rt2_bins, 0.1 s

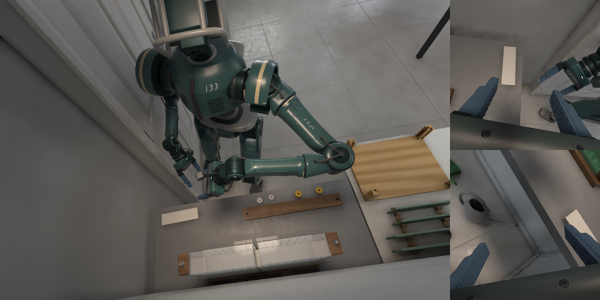R 292 -73 46, 42 60 -68, 83 5 56, 110. L 382 64 280, 21 -66 -72, -95 -31 1, 76. Base. Camera 587 364 1076, -41 -29 -87, -33 93 -16

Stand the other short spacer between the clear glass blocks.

0 128 128 128 128 128 128 0 130 124 109 128 128 131 82 128 128 128
